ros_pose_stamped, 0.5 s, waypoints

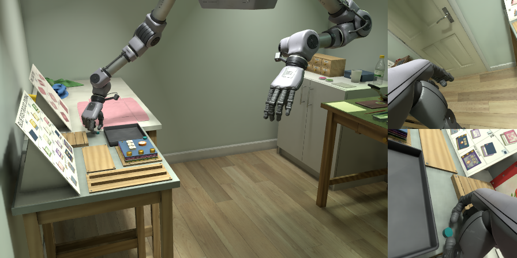R 259 -574 3, -8 -4 -100, 94 32 -9, 13, tips 15 27 108, 23 66 109, 5 44 74, -11 40 66, -27 37 60. L 217 314 266, 0 0 -100, -100 0 0, 96, tips 15 12 123, 26 -105 124, 5 -106 125, -16 -106 122, -40 -102 103. Base. Camera 1218 812 595, -72 -60 -33, -64 77 0
right_pose: {position: {x: 0.2594, y: -0.5744, z: 0.0031}, orientation: {x: -0.583, y: -0.811, z: 0.041, w: 0.018}}
right_gripper: {position: 0.0129}
right_thumb: {thumb_x: 0.0154, thumb_y: 0.0268, thumb_z: 0.1083}
right_index: {index_x: 0.0226, index_y: 0.0658, index_z: 0.1095}
right_middle: {middle_x: 0.0050, middle_y: 0.0435, middle_z: 0.0740}
right_ring: {ring_x: -0.0113, ring_y: 0.0399, ring_z: 0.0656}
right_little: {little_x: -0.0270, little_y: 0.0375, little_z: 0.0596}
left_pose: {position: {x: 0.2169, y: 0.3136, z: 0.2658}, orientation: {x: -0.707, y: 0.707, z: 0.000, w: 0.000}}
left_gripper: {position: 0.0960}
left_thumb: {thumb_x: 0.0150, thumb_y: 0.0120, thumb_z: 0.1231}
left_index: {index_x: 0.0259, index_y: -0.1054, index_z: 0.1244}
left_middle: {middle_x: 0.0050, middle_y: -0.1062, middle_z: 0.1253}
left_ring: {ring_x: -0.0161, ring_y: -0.1063, ring_z: 0.1217}
left_little: {little_x: -0.0397, little_y: -0.1020, little_z: 0.1032}
base: {forward: 0.0000, left: 0.0000, turn_left: 0.000}

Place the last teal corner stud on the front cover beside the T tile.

right_pose: {position: {x: 0.2592, y: -0.5736, z: -0.0061}, orientation: {x: -0.583, y: -0.811, z: 0.040, w: 0.018}}
right_gripper: {position: 0.0128}
right_thumb: {thumb_x: 0.0155, thumb_y: 0.0266, thumb_z: 0.1083}
right_index: {index_x: 0.0225, index_y: 0.0657, index_z: 0.1094}
right_middle: {middle_x: 0.0050, middle_y: 0.0435, middle_z: 0.0741}
right_ring: {ring_x: -0.0115, ring_y: 0.0406, ring_z: 0.0654}
right_little: {little_x: -0.0272, little_y: 0.0372, little_z: 0.0595}
left_pose: {position: {x: 0.2169, y: 0.3138, z: 0.2658}, orientation: {x: -0.707, y: 0.707, z: 0.000, w: 0.000}}
base: {forward: 0.0000, left: 0.0001, turn_left: 0.000}
